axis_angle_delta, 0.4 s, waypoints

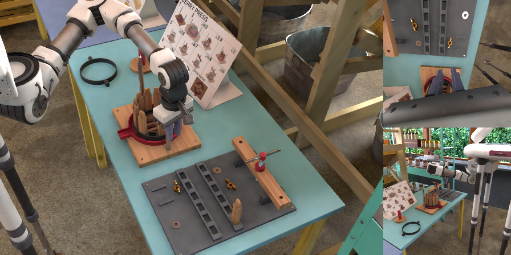R 609 -132 212, 0 0 -100, -95 -30 0, 19. Base. Camera 276 -909 1135, 31 61 -73, 91 -42 3

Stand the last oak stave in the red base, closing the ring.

position: 5.8 -13.6 -2.1; rotation: -0.01 -0.04 -1.00 8.8
